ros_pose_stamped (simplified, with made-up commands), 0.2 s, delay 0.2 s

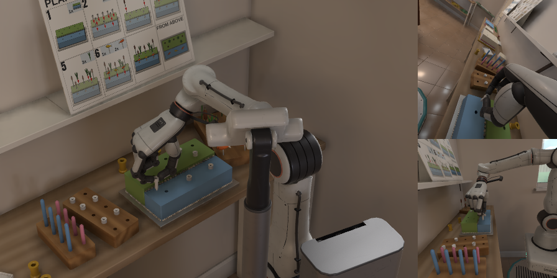R 452 175 116, 0 5 -100, -1 100 5, 1, tips 24 51 154, 26 81 156, 9 65 89, -15 61 79, -31 59 72. Base. Camera -924 670 1292, 74 -35 -58, -43 -90 0
pose: {position: {x: 0.4517, y: 0.1749, z: 0.1163}, orientation: {x: 0.007, y: -1.000, z: -0.027, w: 0.001}}
gripper: {position: 0.0005}
thumb: {thumb_x: 0.0245, thumb_y: 0.0509, thumb_z: 0.1541}
index: {index_x: 0.0259, index_y: 0.0809, index_z: 0.1563}
middle: {middle_x: 0.0092, middle_y: 0.0645, middle_z: 0.0889}
ring: {ring_x: -0.0146, ring_y: 0.0608, ring_z: 0.0794}
little: {little_x: -0.0311, little_y: 0.0592, little_z: 0.0721}
base: {forward: 0.0000, left: 0.0000, turn_left: 0.000}

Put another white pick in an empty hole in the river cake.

pose: {position: {x: 0.4603, y: 0.1487, z: 0.1075}, orientation: {x: 0.007, y: -1.000, z: -0.021, w: 0.004}}
gripper: {position: 0.0000}
thumb: {thumb_x: 0.0252, thumb_y: 0.0563, thumb_z: 0.1514}
index: {index_x: 0.0269, index_y: 0.0749, index_z: 0.1533}
middle: {middle_x: 0.0092, middle_y: 0.0645, middle_z: 0.0888}
ring: {ring_x: -0.0150, ring_y: 0.0613, ring_z: 0.0790}
little: {little_x: -0.0304, little_y: 0.0591, little_z: 0.0720}
base: {forward: 0.0001, left: -0.0001, turn_left: 0.000}
